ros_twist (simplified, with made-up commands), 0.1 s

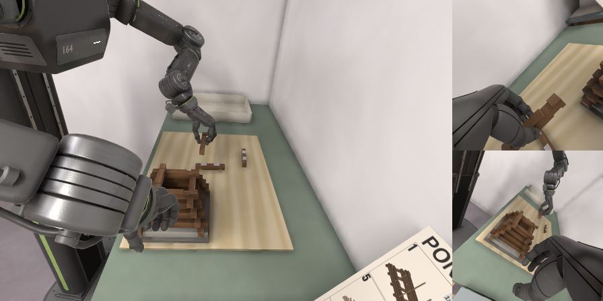R 425 -379 242, 0 0 -100, 0 100 0, 28, tips 13 19 105, 18 60 106, 3 59 105, -11 60 102, -23 61 92. L 420 86 152, 0 -1 -100, -100 -6 0, 13, tips 13 -26 105, 17 -52 106, 3 -52 105, -11 -51 103, -23 -48 92. Base. Camera 557 -619 556, -7 85 -52, 99 13 8

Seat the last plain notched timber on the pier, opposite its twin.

right_twist: {linear: {x: 0.000, y: 0.000, z: 0.000}, angular: {x: 0.00, y: 0.00, z: 0.00}}
right_gripper: {position: 0.027}
right_thumb: {thumb_x: 0.000, thumb_y: 0.000, thumb_z: 0.000}
right_index: {index_x: 0.000, index_y: 0.000, index_z: 0.000}
right_middle: {middle_x: 0.000, middle_y: 0.000, middle_z: 0.000}
right_ring: {ring_x: 0.000, ring_y: 0.000, ring_z: 0.000}
right_little: {little_x: 0.000, little_y: 0.000, little_z: 0.000}
left_twist: {linear: {x: 0.003, y: -0.208, z: 0.042}, angular: {x: 0.01, y: -0.01, z: 0.05}}
left_gripper: {position: 0.000}
left_thumb: {thumb_x: 0.000, thumb_y: 0.000, thumb_z: 0.000}
left_index: {index_x: 0.000, index_y: 0.000, index_z: 0.000}
left_middle: {middle_x: 0.000, middle_y: 0.000, middle_z: 0.000}
left_ring: {ring_x: 0.000, ring_y: 0.000, ring_z: 0.000}
left_little: {little_x: 0.000, little_y: 0.000, little_z: 0.000}
cmd_vel: {linear: {x: 0.000, y: 0.000}, angular: {z: 0.00}}
